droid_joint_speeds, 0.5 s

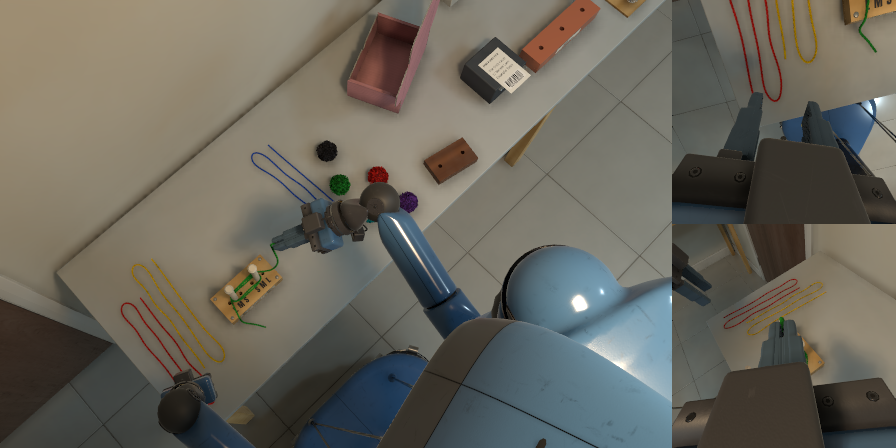R joints 9 -5 113 58 -82 -64, 491 -94 1108, 43 78 -46, 87 -49 0, 2. L joints 6 -10 113 8 -90 -29, 425 221 968, 25 -11 -96, -41 -91 0, 42. Torso joints 845. Base. Camera 156 73 2366, 22 -21 -95, -69 -72 0

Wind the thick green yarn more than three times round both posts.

[-0.97, -0.01, -0.01, -0.72, 0.68, 0.77, 1.00, 0.00, 0.00, 0.00, 0.00, 0.00, 0.00, 0.55, 0.000, 0.000, 0.000, 0.000]
